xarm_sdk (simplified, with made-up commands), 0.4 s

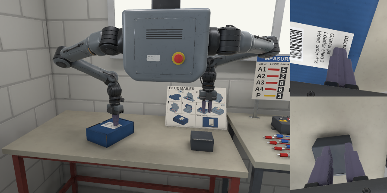R 342 -225 192, 0 0 -100, 6 -100 0, 23. L 271 315 99, -1 -2 -100, -42 -91 3, 0. Base. Camera -912 -72 599, 95 16 -26, 17 -99 0
right.set_servo_cartesian([342.3, -225.1, 192.3, -179.8, 0.0, 3.7])
right.set_gripper_position(208)
left.set_servo_cartesian([270.9, 314.7, 99.0, 178.5, 0.2, -24.8])
left.set_gripper_position(0)
base.move(0.0, 0.0, 0.0)

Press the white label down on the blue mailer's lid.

right.set_servo_cartesian([342.5, -225.3, 201.6, -179.8, 0.0, 3.7])
right.set_gripper_position(545)
left.set_servo_cartesian([271.9, 314.7, 181.3, 178.6, 0.0, -24.7])
left.set_gripper_position(334)
base.move(0.0, -0.1, 0.0)
